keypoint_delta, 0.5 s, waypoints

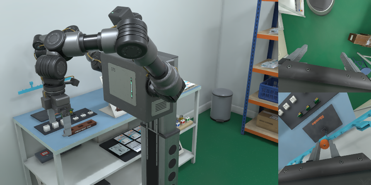R -658 669 1887, 0 100 0, -91 0 -41, 29. L -280 471 876, 0 100 0, 64 0 -77, 110. Base. Camera 1703, -1 38 93, 100 2 0

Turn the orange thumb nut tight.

R500500500512501508487501492 L500500500 B500500500
